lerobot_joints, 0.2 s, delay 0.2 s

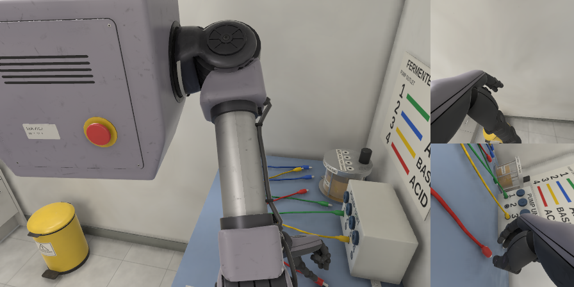R joints -53 7 103 -65 -62 75, 73 -448 46, -30 -55 -78, 75 -64 16, 25, tips 15 27 124, 22 67 125, 5 67 125, -11 40 66, -27 38 59. L joints 24 -13 105 -25 -89 16, 569 236 287, 7 -3 -100, -92 -38 -5, 96, tips 15 12 123, 26 -105 124, 5 -106 125, -16 -106 122, -40 -102 103. Torso joints 573. Base. Camera -419 -249 713, 86 10 -50, 9 -100 -4
{"right_j1.pos": -52.6, "right_j2.pos": 7.4, "right_j3.pos": 103.2, "right_j4.pos": -64.9, "right_j5.pos": -61.9, "right_j6.pos": 75.4, "right_grip.pos": 26, "right_thumb_x.pos": 15.0, "right_thumb_y.pos": 26.7, "right_thumb_z.pos": 124.3, "right_index_x.pos": 22.3, "right_index_y.pos": 67.3, "right_index_z.pos": 125.0, "right_middle_x.pos": 5.0, "right_middle_y.pos": 66.9, "right_middle_z.pos": 124.9, "right_ring_x.pos": -11.3, "right_ring_y.pos": 40.2, "right_ring_z.pos": 66.0, "right_little_x.pos": -27.1, "right_little_y.pos": 37.8, "right_little_z.pos": 59.3, "left_j1.pos": 23.7, "left_j2.pos": -13.3, "left_j3.pos": 104.6, "left_j4.pos": -24.7, "left_j5.pos": -88.6, "left_j6.pos": 16.1, "left_grip.pos": 100, "left_thumb_x.pos": 15.0, "left_thumb_y.pos": 12.0, "left_thumb_z.pos": 123.1, "left_index_x.pos": 25.9, "left_index_y.pos": -105.4, "left_index_z.pos": 124.4, "left_middle_x.pos": 5.0, "left_middle_y.pos": -106.2, "left_middle_z.pos": 125.3, "left_ring_x.pos": -16.1, "left_ring_y.pos": -106.3, "left_ring_z.pos": 121.7, "left_little_x.pos": -39.7, "left_little_y.pos": -102.0, "left_little_z.pos": 103.2, "t1.pos": 573.3, "forward.pos": 0.0, "left.pos": 0.0, "turn_left.pos": 0.0}

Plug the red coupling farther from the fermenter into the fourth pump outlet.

{"right_j1.pos": -47.4, "right_j2.pos": 5.3, "right_j3.pos": 94.0, "right_j4.pos": -70.6, "right_j5.pos": -63.4, "right_j6.pos": 77.1, "right_grip.pos": 26, "right_thumb_x.pos": 14.9, "right_thumb_y.pos": 27.2, "right_thumb_z.pos": 124.3, "right_index_x.pos": 22.6, "right_index_y.pos": 67.1, "right_index_z.pos": 125.6, "right_middle_x.pos": 5.0, "right_middle_y.pos": 66.6, "right_middle_z.pos": 124.9, "right_ring_x.pos": -11.6, "right_ring_y.pos": 40.9, "right_ring_z.pos": 65.3, "right_little_x.pos": -27.1, "right_little_y.pos": 37.8, "right_little_z.pos": 59.3, "left_j1.pos": 23.7, "left_j2.pos": -13.3, "left_j3.pos": 104.6, "left_j4.pos": -24.7, "left_j5.pos": -88.6, "left_j6.pos": 16.2, "left_grip.pos": 100, "left_thumb_x.pos": 15.0, "left_thumb_y.pos": 11.9, "left_thumb_z.pos": 123.1, "left_index_x.pos": 25.9, "left_index_y.pos": -105.4, "left_index_z.pos": 124.4, "left_middle_x.pos": 5.0, "left_middle_y.pos": -106.2, "left_middle_z.pos": 125.3, "left_ring_x.pos": -16.1, "left_ring_y.pos": -106.3, "left_ring_z.pos": 121.7, "left_little_x.pos": -39.7, "left_little_y.pos": -102.0, "left_little_z.pos": 103.2, "t1.pos": 573.4, "forward.pos": 0.0, "left.pos": -0.1, "turn_left.pos": 0.0}
